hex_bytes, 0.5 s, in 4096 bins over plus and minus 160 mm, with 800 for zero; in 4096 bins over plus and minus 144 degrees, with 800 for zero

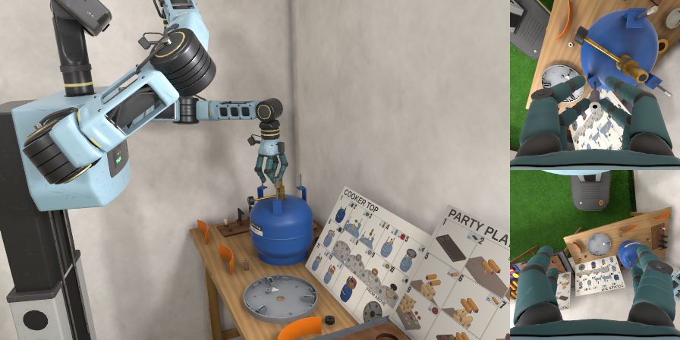R -180 128 1051, 0 100 0, -9 0 100, 112, tips 19 -66 131, 19 66 131, -19 66 131, -19 -66 131. L 31 457 1318, 0 100 1, 65 0 76, 26, tips 19 21 131, 19 -21 131, -19 -14 129, -19 14 129. Base. Camera 1466, -2 31 95, 100 5 0

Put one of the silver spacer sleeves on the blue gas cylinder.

8008008008008008000008008008008008008008008008008008008007FD802967800800800C5A800800800800800800800800800800800800800800800
